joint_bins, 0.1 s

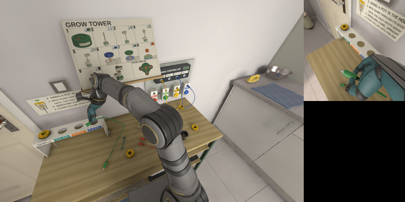R joints -17 23 10 74 20 74 11, 433 278 320, -60 23 -77, 78 39 -49, 2, tips 15 28 90, 15 49 91, 5 37 53. Torso joints 582. Base. Head -20 40. Camera 20 130 744, 72 -26 -64, -34 -94 0

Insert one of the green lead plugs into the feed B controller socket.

125 122 127 125 129 131 153 0 128 129 128 128 128 128 128 128 128 128 128 128 128 128 128
